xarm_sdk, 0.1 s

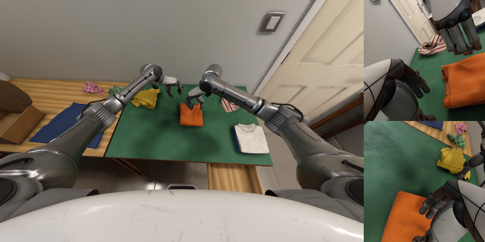R 605 -86 928, -13 -24 -96, 33 90 -27, 40, tips 14 22 134, 25 79 135, 7 79 135, -11 80 131. L 735 44 914, 0 -16 -99, -34 93 -15, 41, tips 14 -22 134, 25 -80 136, 6 -79 135, -11 -79 132. Base. Head 0 56. Camera 128 0 1497, 55 0 -83, 0 -100 0
right.set_servo_cartesian([605.2, -85.9, 927.8, -164.1, -2.5, 159.4])
right.set_gripper_position(332)
right.move_thumb(13.9, 22.4, 134.3)
right.move_index(24.7, 78.8, 135.1)
right.move_middle(6.6, 79.3, 135.1)
right.move_ring(-11.2, 79.9, 130.9)
left.set_servo_cartesian([734.8, 44.0, 913.9, -171.5, -2.9, -160.3])
left.set_gripper_position(333)
left.move_thumb(13.9, -22.4, 134.3)
left.move_index(25.1, -79.5, 135.6)
left.move_middle(6.4, -79.0, 135.1)
left.move_ring(-11.2, -79.2, 131.8)
base.move(0.0, 0.0, 0.0)
head.move(0.1, 56.1)

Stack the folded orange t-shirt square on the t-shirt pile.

right.set_servo_cartesian([592.9, -65.2, 920.4, -163.8, -1.9, 166.0])
right.set_gripper_position(333)
right.move_thumb(13.8, 22.5, 134.3)
right.move_middle(6.6, 79.8, 135.7)
left.set_servo_cartesian([724.3, 39.7, 908.6, -169.4, -2.4, -166.2])
left.set_gripper_position(337)
left.move_thumb(14.3, -22.4, 134.3)
left.move_middle(6.5, -79.6, 135.8)
